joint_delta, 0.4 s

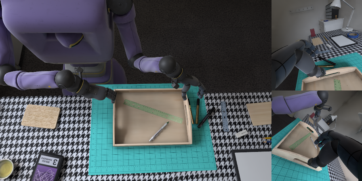R joints 73 0 -70 92 53 -56 5, 461 185 166, 13 26 -96, 21 94 28, 52, tips 17 6 106, 26 74 107, 7 74 107. L joints 31 11 31 121 152 97 -121, 462 568 176, 50 17 -85, 16 -98 -11, 52, tips 17 -6 106, 26 -74 107, 7 -74 107. Torso joints 264. Camera 776 269 1004, -39 5 -92, 4 100 4

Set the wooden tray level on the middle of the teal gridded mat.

R595458356407540578417501t500500500i500500500m500500500 L494518493416526486466501t500500500i500500500m500500500
